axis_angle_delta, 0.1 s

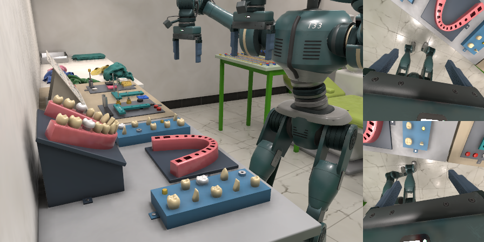R 336 -341 283, 0 0 -100, 0 -100 0, 110. L 414 11 336, 0 0 -100, 0 -100 0, 110. Base. Camera 1234 577 469, -65 -69 -33, -72 69 -2

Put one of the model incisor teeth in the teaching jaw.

right position: 0.3 0.0 -0.1; rotation: -0.11 0.99 -0.04 0.2
left position: 0.3 0.0 -0.1; rotation: -0.14 0.99 0.07 0.2
base: 3.8 1.5 -4.9
